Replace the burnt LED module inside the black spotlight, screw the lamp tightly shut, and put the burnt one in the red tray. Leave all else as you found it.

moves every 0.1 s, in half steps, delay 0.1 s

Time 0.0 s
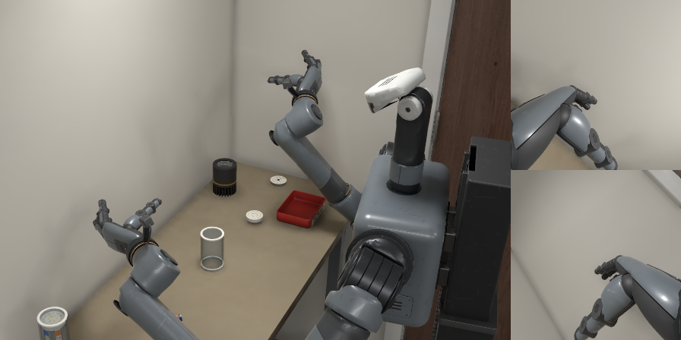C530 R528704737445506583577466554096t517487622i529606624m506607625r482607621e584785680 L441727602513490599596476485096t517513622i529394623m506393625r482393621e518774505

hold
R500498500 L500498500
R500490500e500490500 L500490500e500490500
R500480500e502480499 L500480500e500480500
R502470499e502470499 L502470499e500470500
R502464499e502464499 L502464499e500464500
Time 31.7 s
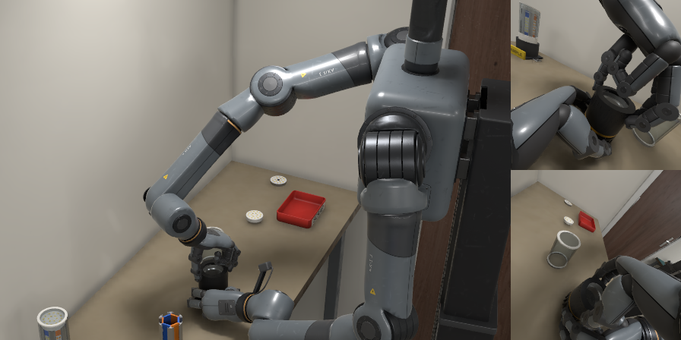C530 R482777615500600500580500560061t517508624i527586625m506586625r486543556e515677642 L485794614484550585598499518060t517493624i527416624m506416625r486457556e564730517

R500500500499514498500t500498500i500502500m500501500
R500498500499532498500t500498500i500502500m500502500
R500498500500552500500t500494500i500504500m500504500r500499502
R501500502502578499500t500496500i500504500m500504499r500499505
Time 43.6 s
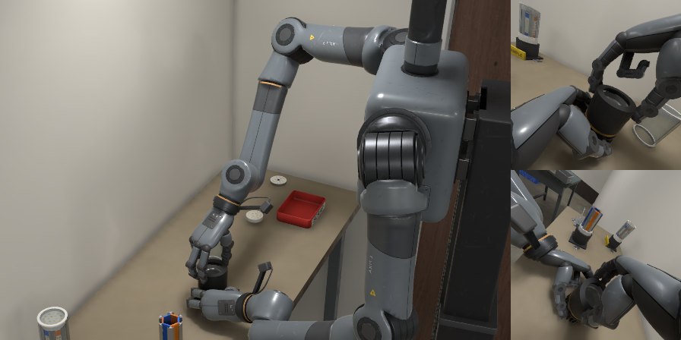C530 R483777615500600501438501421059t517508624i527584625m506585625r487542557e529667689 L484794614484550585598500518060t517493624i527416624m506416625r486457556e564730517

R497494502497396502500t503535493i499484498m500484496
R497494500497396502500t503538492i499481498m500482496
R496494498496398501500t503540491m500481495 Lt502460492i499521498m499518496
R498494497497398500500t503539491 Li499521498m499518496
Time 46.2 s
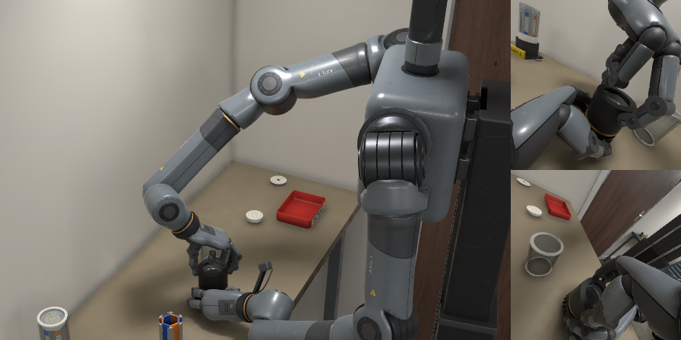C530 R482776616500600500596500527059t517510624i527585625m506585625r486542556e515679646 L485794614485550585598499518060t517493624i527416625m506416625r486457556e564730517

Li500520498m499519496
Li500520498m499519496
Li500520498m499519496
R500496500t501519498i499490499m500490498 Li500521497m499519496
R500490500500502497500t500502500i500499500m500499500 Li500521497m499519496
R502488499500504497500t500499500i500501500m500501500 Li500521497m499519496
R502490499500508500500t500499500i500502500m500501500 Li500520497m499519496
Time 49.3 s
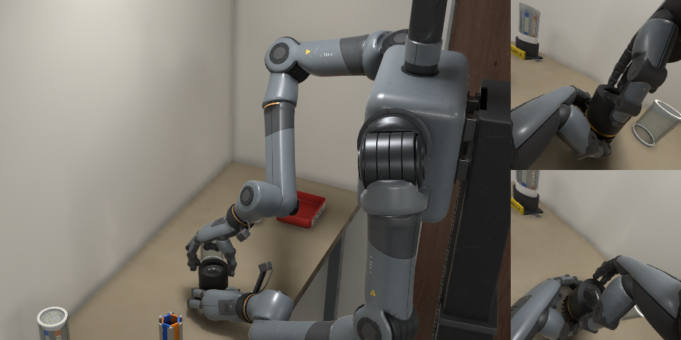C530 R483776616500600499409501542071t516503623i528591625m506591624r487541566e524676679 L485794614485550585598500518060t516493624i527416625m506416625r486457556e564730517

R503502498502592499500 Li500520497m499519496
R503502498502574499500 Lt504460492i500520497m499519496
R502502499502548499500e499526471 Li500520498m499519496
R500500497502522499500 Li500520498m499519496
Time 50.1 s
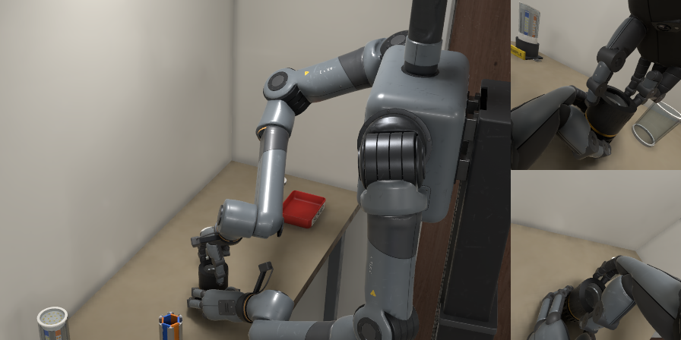C530 R483776615500600500463500593071t516503624i528591625m506591624r487541566e524689667 L485794614484550585598500518060t516493624i527416625m506416625r486457556e564730517

Rt500502500i500497500m500498500 Li499520497m499519496
Rt500508500i499492500m500492500 Lt505460492i499520498m499519496
R499500498500498500500t500503500i500498500m500498500 Li499520498m499519496
R499498498500492500500t501515500i500494500m500494500r500500499 Li499520498m499519496
R500498500500486500500t502527498i499489500m500489499r500500497 Lt504460492i499520497m499519496
R498500501498470501500t503538493i499481499m500482497 Li499520497m499519496
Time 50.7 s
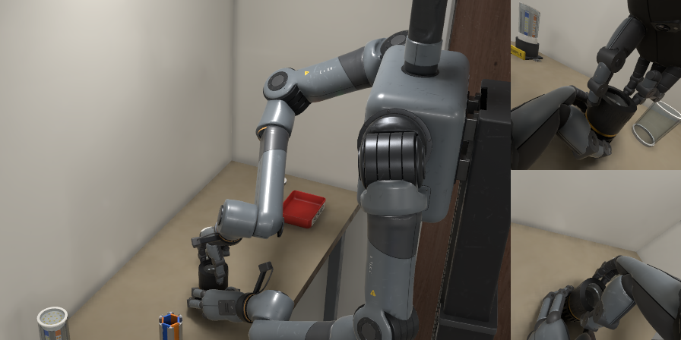C530 R483776615500600500461500592063t517507624i527587625m506587624r487541566e524689667 L485794614484550585598500518060t517493624i527416625m506416625r486457556e564730517

R498500501498450501500r500500497 Li499520497m499519496
R498498501498432501500t503539491i498480498m500480496r500500497e497458534 Li500520497m499519496
R498498501498418501500 Li500520497m499519496
R498498501500412503500r500500497e500444542 Li500520497m499519496
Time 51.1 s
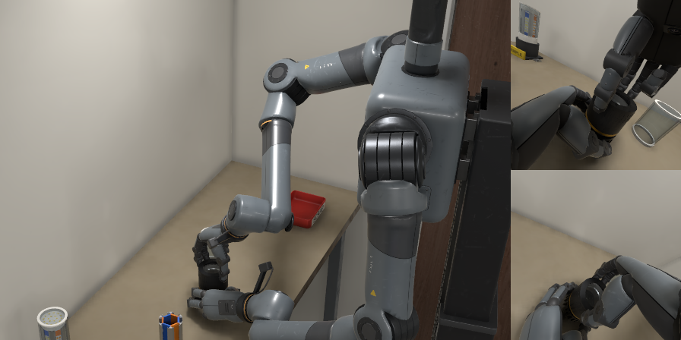C530 R483776615500600500432500573059t516509624i527585625m506586624r487541563e524684673 L485794614484550585598500518060t517493624i527416625m506416625r486457556e564730517

R500498500500410503500r500500497 Li500520498m499519496
R498498501498410501500e508446539 Li500520498m499519496
R498496501498410501500t504536492i499482498m500481496r500501497 Li500520498m499519496
R497496500498410501500t504535493m500482496e513454535 Li500521497m499519496
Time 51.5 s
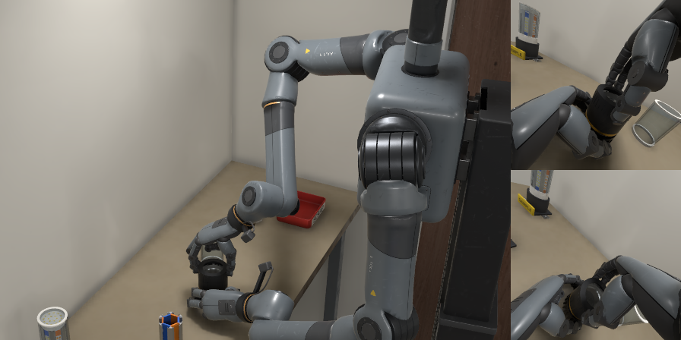C530 R483776615500600500401500517059t516509624i527585625m506585625r487541559e525673681 L485794614484550585598500518060t517493624i527415625m506416625r486457556e564730517

R497496500498412501500t504534493i499483498m500483496 Li500521497m499519496
R497492500498430501500t503533494i499484498m500484497r500501499e511472522 Li500521497m499519496
R497488500498452501500t503532495e506478513 Li500520497m499519496
R498492501498474501500t503531495i499485499m500485497 Li500520498m499519496
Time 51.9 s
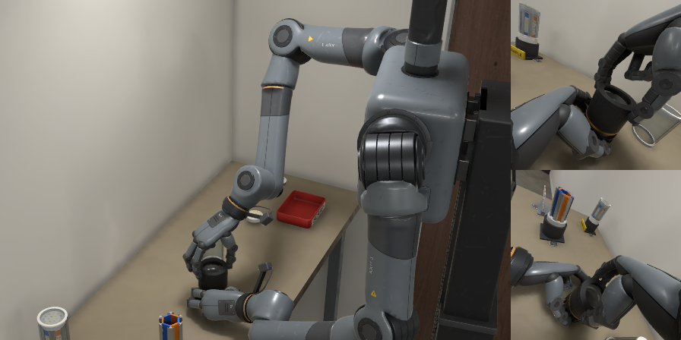C530 R483776615500600501409500458059t516509624i527584625m506585624r487542557e527665687 L485794614484550585598500518060t517493624i527416624m506416625r486457556e564731517

R500496500498490501500t503530495 Li500520498m499519496
Ri499486499 Li500520498m499519496
R500498500 Li500520497m499519496
R500498500t504533494i499483498m500483497 Lt503468495i500516498m499515497
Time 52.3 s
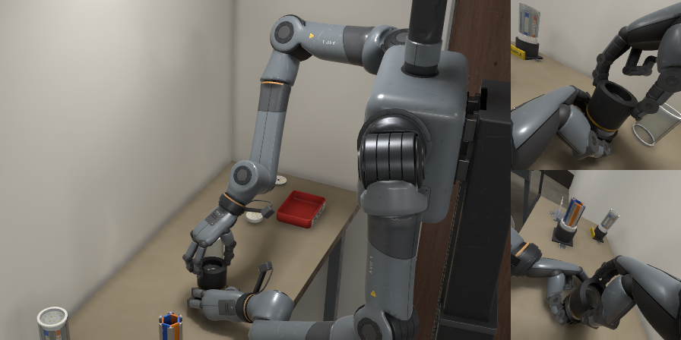C530 R483775615500600500415500447059t516509624i527585625m506585624r486542557e528664688 L485794614484550585598500518060t517493624i527416625m506416625r486457556e564731517

R503488500 Lt501487500i500506500m499506500
R507476500 Lt500501500i500499500m500499500
R507460500 Lt500501500i500499500m500499500
R504448499 Lt500501500i500498500m500498500
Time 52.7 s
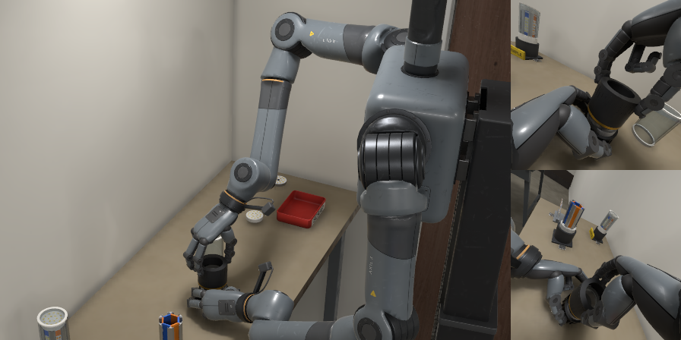C530 R483772616500600500415500447059t517509624i527585625m506585624r486542557e528662689 L485794614484550585598500518063t517494624i527415625m506415625r486457556e564731517

R504442502500494500500 Lt500501500i500498500m500498500
R506446505500488500500t503532495i499484499m500484497e510444510 L499498498t500505500i500495500m500495500r500500501
R514466512500478500500e516464516 Li500495500m500495500r500501505
R519488521500468500500e523490523 Lt500502500i500498500m500497500
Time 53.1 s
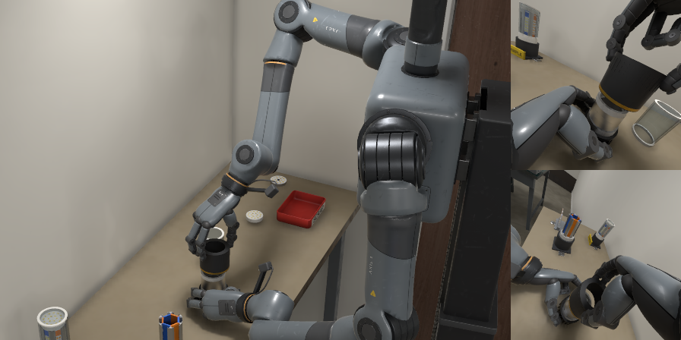C530 R485761616499600500417499444059t517509624i527585625m506585624r486542556e529651691 L485794614484550585598500518068t517497624i527412625m506412625r486457557e564730517

R522500524500464500500e527504528 Lt500499500r500501505
R522498524500462500500t503534493i499483498m500483496e526502526 L501496502t500498500r500501505
R523498523500462500500t503536493i499482498m500482496 L501488502t500498500
R523500523499464498500 L503478500496500498500r500501504
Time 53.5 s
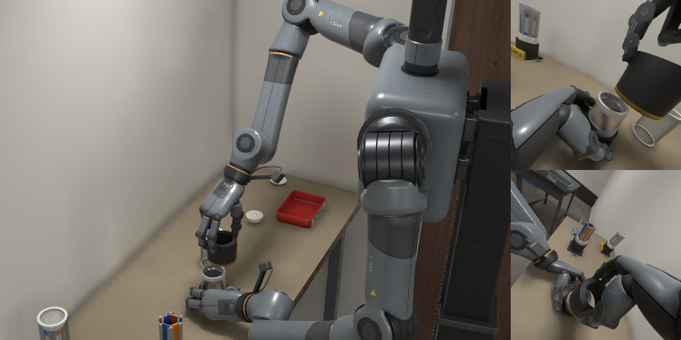C530 R489759621499600500434500424059t517509624i527585625m506585624r486542556e535650696 L485793614484550585598500518073t517499624i528410625m506409625r487458563e564730517

R523500523499464498500 L503466500493500497500
R523498526500464500500 L503462500493500500500
R523498526498464501500 L501464502493500500500
R523500523498462501500 L500470500494500499500
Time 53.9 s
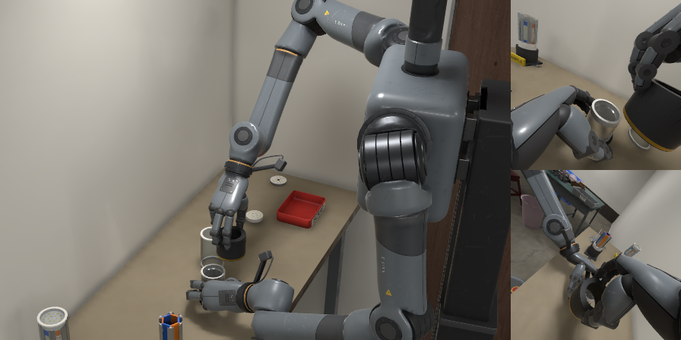C530 R494760626500600500457500410059t516509624i527585625m506585624r486542556e540652701 L485787614485554583598500518072t517498624i528410625m506409625r487459567e573730520

R522500521500462500500 L500482497
R522498521500464500500
R519498521500464500500
R522500521500464500500 L500500500
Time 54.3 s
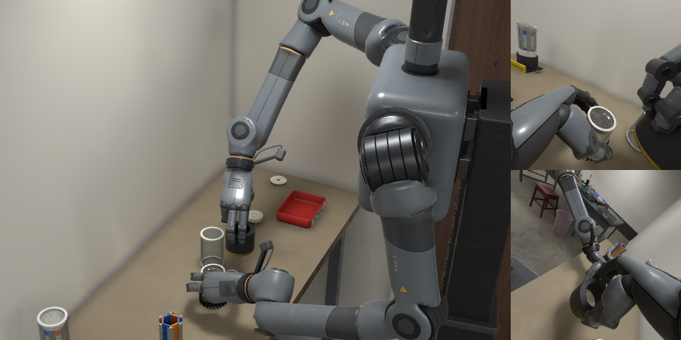C530 R499760631500600500484500401059t516509624i527585625m506585624r486542556e544654704 L485783614485556582598500518072t517498624i528410625m506409625r487459567e578730523

R523502523500464500500
R521504522500464500500
R516512516500462500500
R511522509500464500500
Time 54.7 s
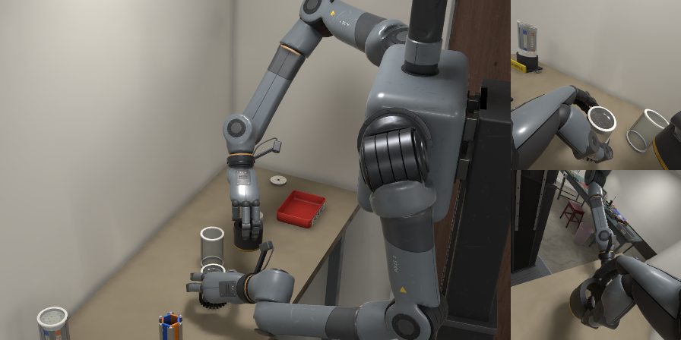C530 R504760636500600500512500401059t516509624i527585625m506585624r486542556e545654704 L485783614485556582598500518072t517498624i528410625m506409625r487459567e578730523

R506528505500464500500
R506530505500464500500
R509530506500464500500
R510530508500464500500
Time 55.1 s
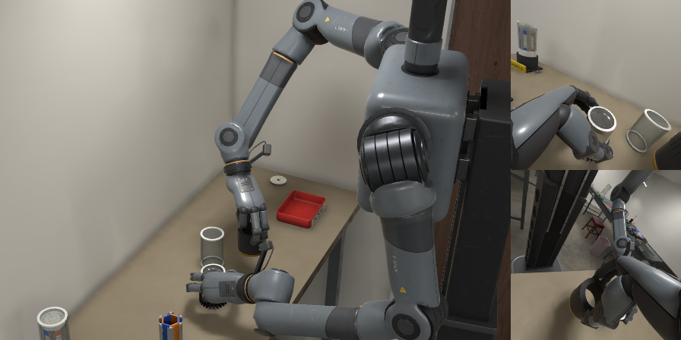C530 R506766637500600499539499408059t516509624i527585625m506585624r486542556e540659701 L485783614485556582598500518072t517498624i528410625m506409625r487459567e578730523

R507530507500464500500
R507530507502464499500
R507530507501462502500
R507528507501462502500
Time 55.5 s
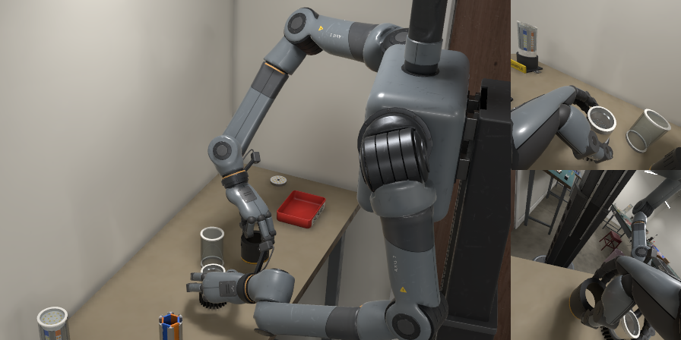C530 R508772639501600500562499422059t516509624i527585625m506585624r486542556e535663696 L485783614485556582598500518072t517498624i528410625m506409625r487459567e578730523

R509530506500464500500
R507532507500466500500
R506540505500476500500
R504546502
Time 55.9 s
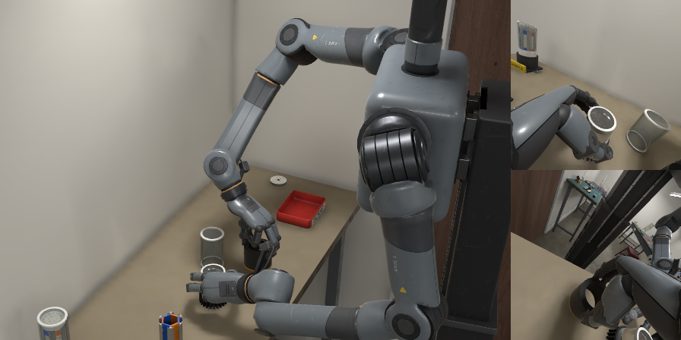C530 R509779641500600500581499442059t516509624i527585625m506585624r486542556e531668691 L485783614485556582598500518072t517498624i528410625m506409625r487459567e578730523

R503538500501498502500
R500524500
R500510500500500500500
hold
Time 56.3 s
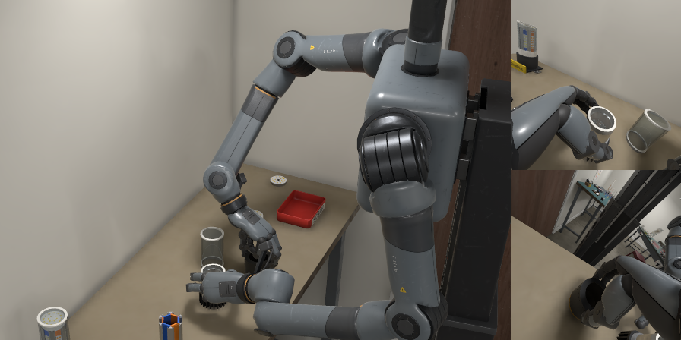C530 R509787641500600500584500446059t516509624i527585625m506585624r486542556e530674687 L485783614485556582598500518072t517498624i528410625m506409625r487459567e578730523

Rt504535493i499483498
hold
R500502500t503528496i499487499m500486498 Lt500498500i500503500m500502500
Rt501511500i500495500m500495500 Lt500492500i499508500m500508500
R500500500500502500500t500499500i500501500m500501500 Lt500488500i499512500m500512500
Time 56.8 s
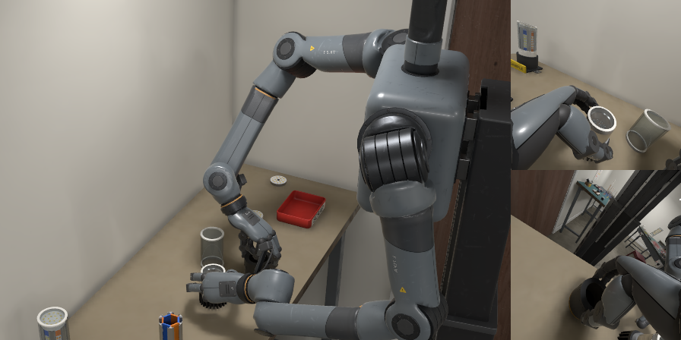C530 R509787641500600500584500446059t516509624i527585625m506585624r486542556e530674687 L485783614485556582598500518071t517497624i527410625m506409625r487459567e578730523

R500500500500504500500t500499500i500501500 Lt500489500i499512500m500512500
Rt500499500i500502500m500502500 Lt500489500i500505500m500510500
R500500500499504498500t500498500i500502500m500502500 Lt500502500i500499500m500502500
R500496500t500495500i500505500m500505500r500500501 Lt501494500i500503500m500502499r500500499
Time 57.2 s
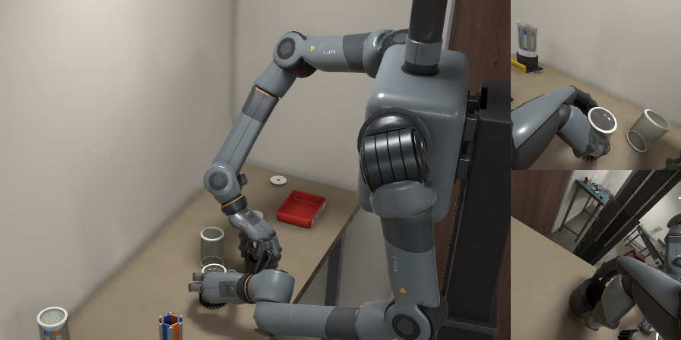C530 R510787641500600500583500444064t516507624i527587625m506587625r486542556e530674688 L485783614485556582598500518051t516488624i527420625m506421625r487459567e578730523

R500490500500502500500t501494500i501506500m500506500r500499505 Lt501485498i499508499m500506498r500500497
R500484500t501496500i500503500m500503500r500497506 Lt502477496i499512498m500510497
R500472500t501499500m500499500r500498507 Lr500500497
R500462500i500499500m500498500r500499505 Lt502477496i499513498m500512497r500500497
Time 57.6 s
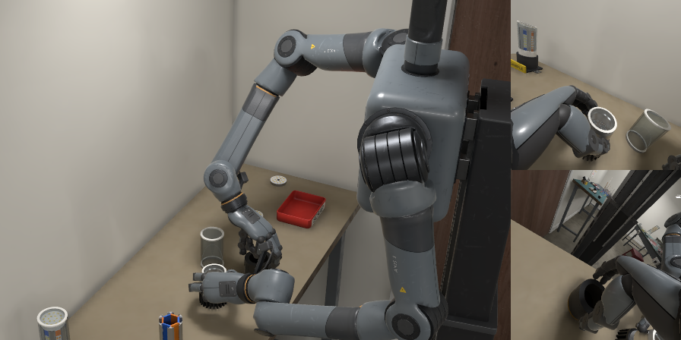C530 R510786641500600500582500443075t516501624i528592625m506593625r487541560e530673689 L485783614485556582598500518049t517487624i526421625m506421624r487459564e578730523

R500466500t500501500i500499500r500500504
R500478500 Lr500500497
R500488500 Lr500500497
hold
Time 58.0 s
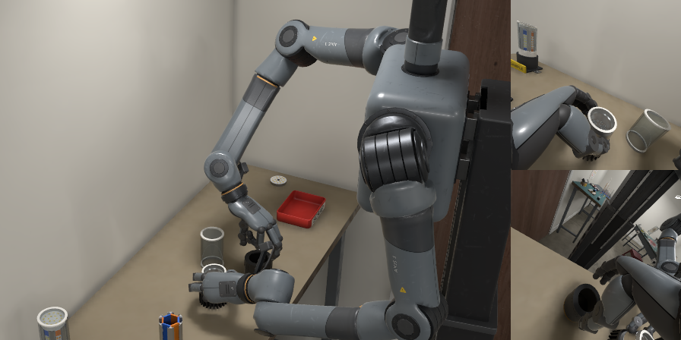C530 R509779641500600500582500443073t517502624i528591625m506591625r487540566e531668691 L485783614485556582598500518049t517487623i526421624m506422624r487459561e578730523

Lr500499497
hold
hold
Rt500499500i500502500m500496499 Lr500499499
Rt500495500i501506500m500481492
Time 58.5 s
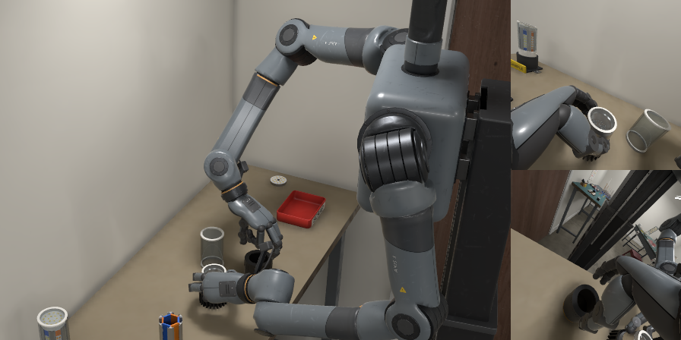C530 R510778641500600500582500443073t517502624i528591625m506591625r487540566e531668691 L485783614485556582598500518049t517487623i526421624m506422624r487458557e578730523

Rt500489500i501511500m500460474
Rt500487499i501512499m500459459
Rt501490498m500473459
Rt500495499
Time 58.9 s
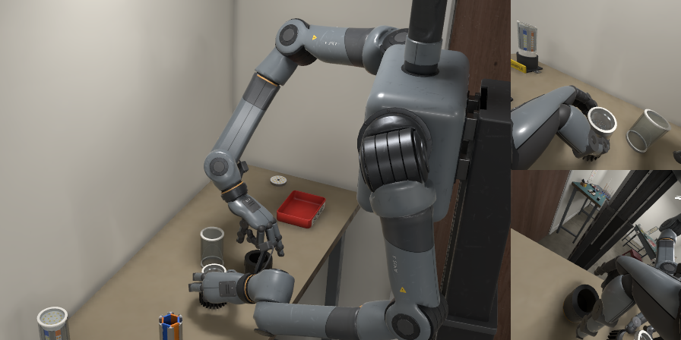C530 R510779641500600500582500443069t517490623i529604624m506548593r487540566e531668691 L485783614485556582598500518049t517487623i526421624m506422624r486458557e578730523

Rm500498490
Rt500499500m500500497
Rt500502501i500498501m500500499
R500494500500504500500t500507502i499493501 L500496500
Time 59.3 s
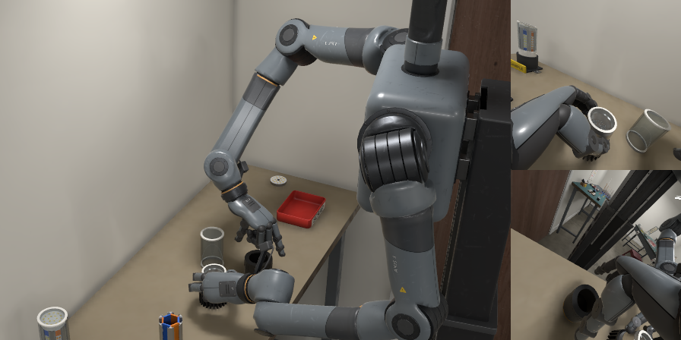C530 R510779641500600500582500443071t517487622i529605624m506544575r487540566e531668691 L485783614485556582598500518049t517487623i526421624m506422624r486458557e578730523

R500488500500508500500t500512502i499489501 L500490500
R495488496500518500500t500514501i499488500 L500482500
R491494491500528500500t500510500i499489495 L502474499
R488498489500534500500i499489490 L510472486
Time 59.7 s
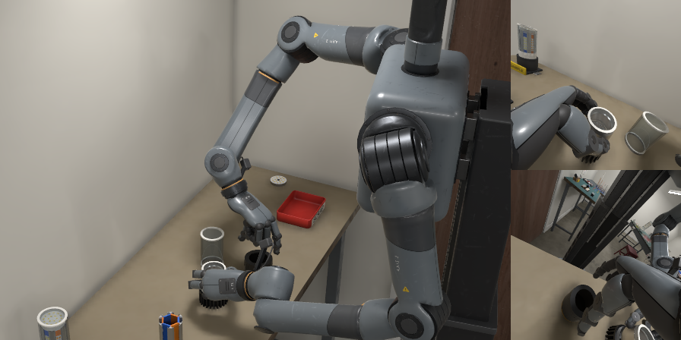C530 R509777640500600500576500435053t517499624i528592625m506544575r487540566e532666692 L485780614485556582598500518049t517487624i526421624m506422624r486458557e580729524

R485498486500536500500i500495493 L519472467
R485498486500538500500t500501496i500496493 L529482448
R485498486500538500500t500506492i500498496 L534494437500500500500
R484500484500536500500t500504493 L536502433
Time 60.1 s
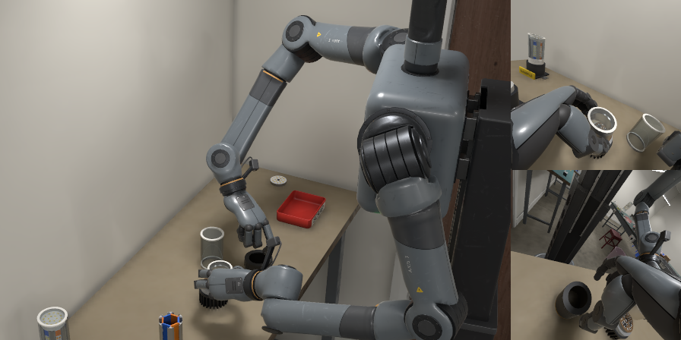C530 R506776638500600500555500417043t517504623i527583615m506544575r487540566e535667695 L490776606485556581598500518049t517487624i526421624m506422624r486458557e586727519

R482500485500536500500t500503493 L534502437
R484500487500538500500t500503494 L525502453
R485500486500538500500t500503500i500496499 L515502470
R486500488500536500500t500500499i500499500e507498507 L507500485
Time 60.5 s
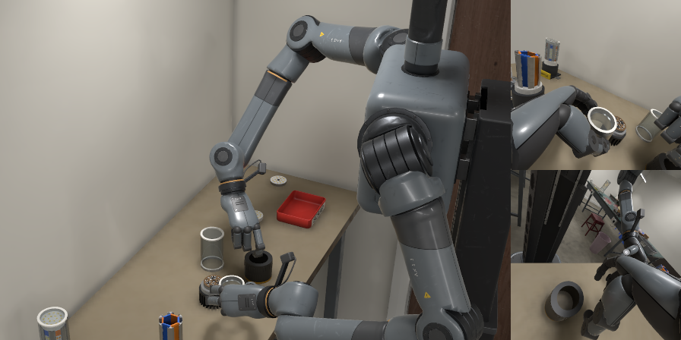C530 R502776634500600500530500405036t517510614i527581613m506544575r487540566e538668698 L496776594485556581598500518049t517487624i526421624m506422624r486458557e588720504

R484500487500536500500t500501498i500501500
R484500487500538500500
R485500486500538500500i500501500
R485500486500536500500
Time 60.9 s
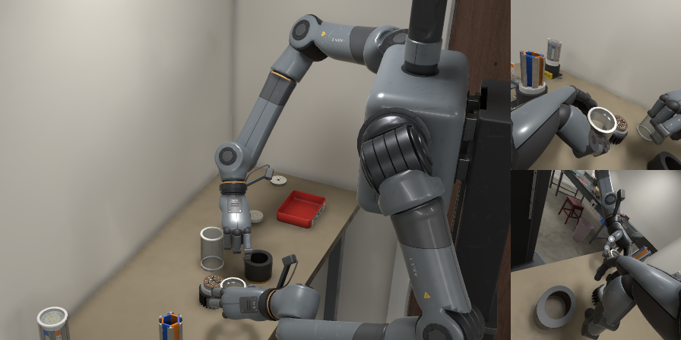C530 R499777631500600500503500400035t517511612i527581613m506544575r487540566e539668699 L496776593485556582598499518049t517487624i526421624m506422624r486458557e587719501

R485500486500536500500
R485500486500538500500
R485500486500538500500
R485500486500536500500
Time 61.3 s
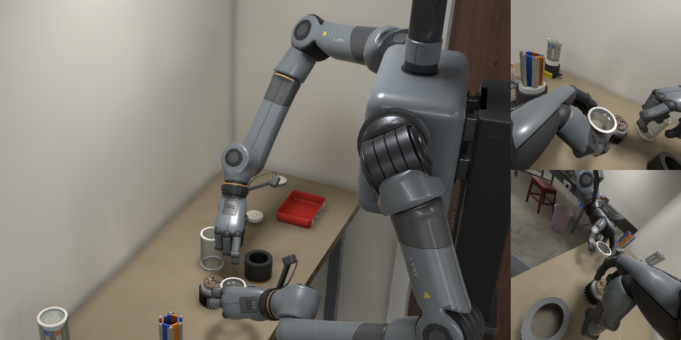C530 R495777628501600500475500403034t517512612i527581613m506544575r487540566e540668700 L496776593485556582598499518049t517487624i526421624m506422624r486458557e587719502

R485500486501536502500
R485498486501536502500
R485500486500536500500
R485500486500538500500
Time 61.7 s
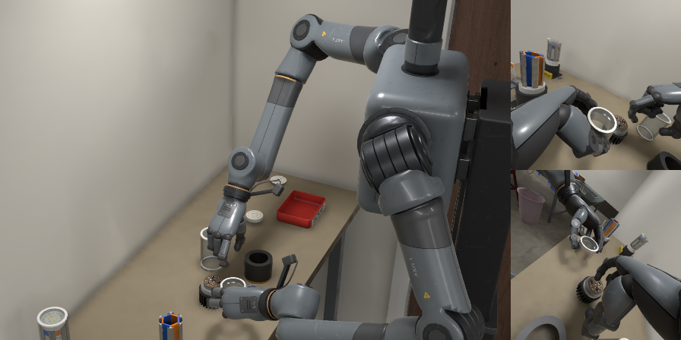C530 R492776625500600500450500414034t517512612i527581613m506544575r487540566e540668699 L496776593485556582598499518049t517487624i526421624m506422624r486458557e587719502

R484500484500538500500
R484500484500536500500
R485500486500536500500
R485500486500536500500
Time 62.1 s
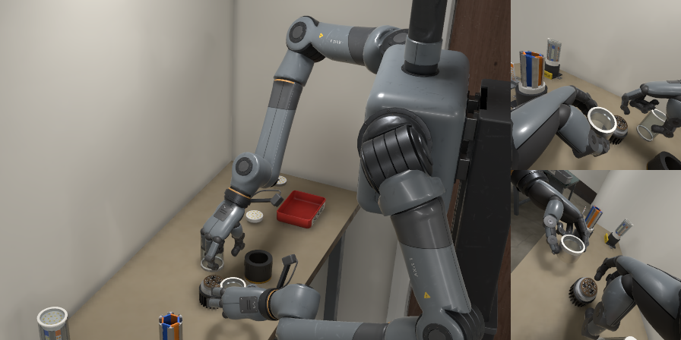C530 R489777622500600500428500431034t517512612i527581613m506544575r487540566e537668697 L496776593485556582598499518049t517487624i526421624m506422624r486458557e587719502

R484500484500536500500
R485500486500538500500
R485500486500538500500
R486500488503536500500e482512478
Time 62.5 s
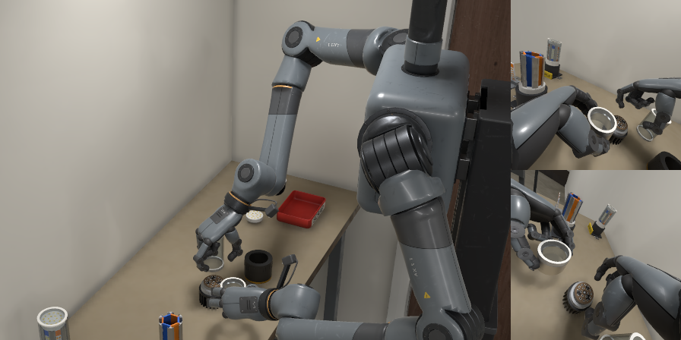C530 R485776619500600499411500454034t517512612i527581613m506544575r487540566e535670694 L496776593485556582598499518049t517487624i526421624m506422624r486458557e587719502

R488502486503532500500e481510477
R490508490500524500500e487514482
R494514495500514500500
R497510500
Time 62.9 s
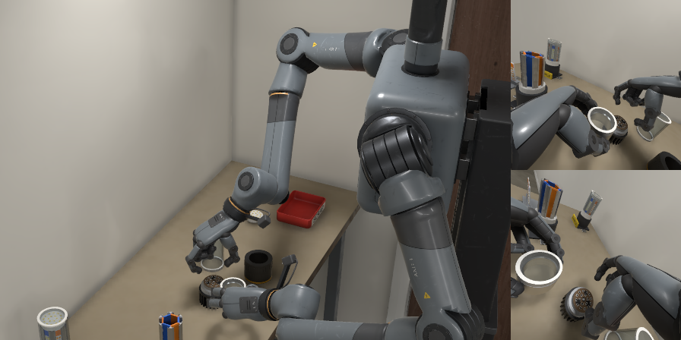C530 R483778617500600500404500473034t517512612i527581613m506544575r487540566e532673690 L496777593485556582598499518049t517487624i526421624m506422624r486458557e587719502

R498504501500502500500
hold
hold
R502510499i500501501
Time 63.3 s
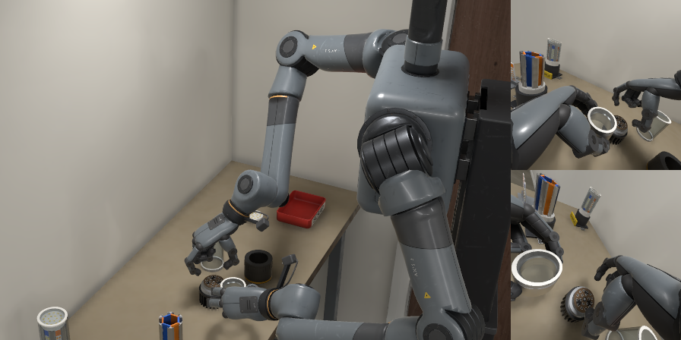C530 R482779617500600500403500475034t517512612i527581613m506544575r487540566e531674690 L496776593485556582598499518049t517487624i526421624m506422624r486458557e587719502

R503522500
R504530502
R502532503t500499500
R502528503
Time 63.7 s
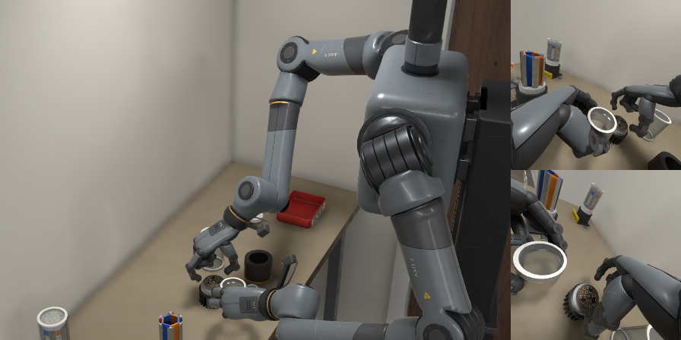C530 R483783617500600500403500475035t517512612i527582614m506544575r487540566e532678689 L496776593485556582598499518049t517487624i526421624m506422624r486458557e587719502

R501522502
R500512500
hold
Lt501477496m500511498
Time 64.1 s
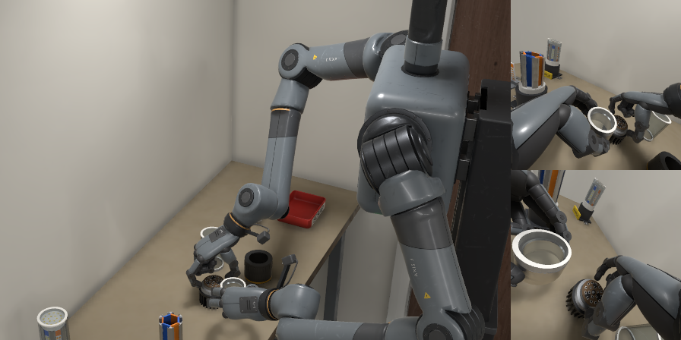C530 R483787617500600500403500475036t517511612i527582614m506544575r487540566e533682688 L496776593485556582598499518049t517487624i526421624m506422624r486458557e587719502

hold
Rt500503496i500497496
R502502499t500509496i499491495
R502504499t500512496i499488496
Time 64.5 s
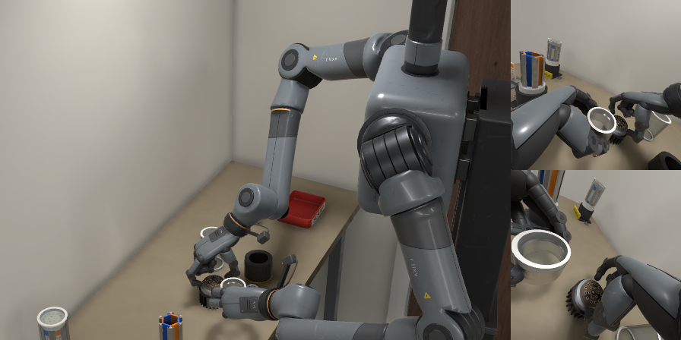C530 R483787617500600500403500475033t517512610i527580612m506544575r487540566e533682688 L496776593485556582598499518049t516487623i526421624m506421625r486458557e587719502

R502506499t500505500i500499500
R502506499t500499500i500501500m500500499r500500499
Rt501500500i500500499m500500497r500500497
R500504500t501502498i500496497
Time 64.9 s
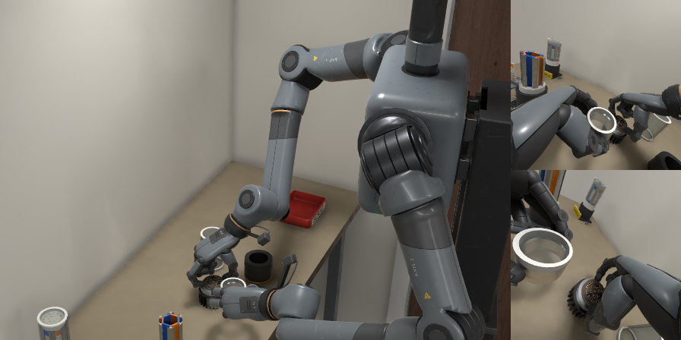C530 R483788617500600500403500475026t517517609i527577610m506544575r487540566e533682688 L497776593485556582598500518049t516487623i526421624m506421625r486458557e587719502

Rt501504499i500495498m500500497r500500497
Rt500506498i499493498m500500497r500500497
Rt500507499m500500497
Rm500500497r500500497
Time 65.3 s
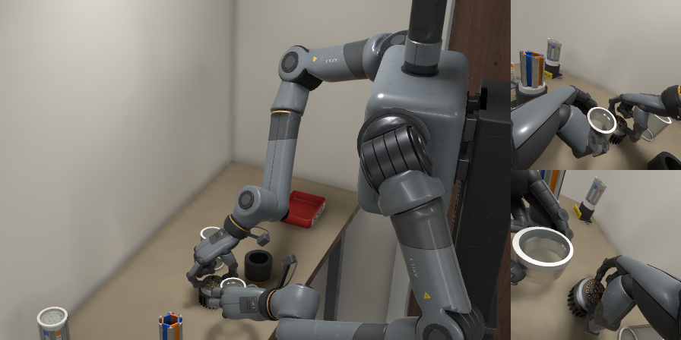C530 R483789617500600500403500475025t517518607i527575609m506544571r487540562e533683688 L496776593485556582598499518049t516487623i526421624m506421625r486458557e587719502

Rm500500497r500500497
Rm500500497
Rm500500497r500501498 Lt504477496
R501494502e493490497
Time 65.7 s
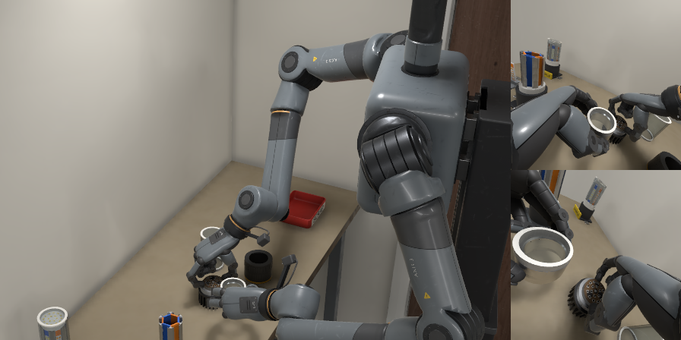C530 R483789617500600500403500475024t517519607i527575609m506544567r487540559e533683688 L496776593485556582598499518049t516487623i526421624m506421625r486458557e587719502

R501488502t501505499m500500497r500501499e497488502
R500480500e496482505
R500470500500502500500m500501498r500501499
R500446500500508500500
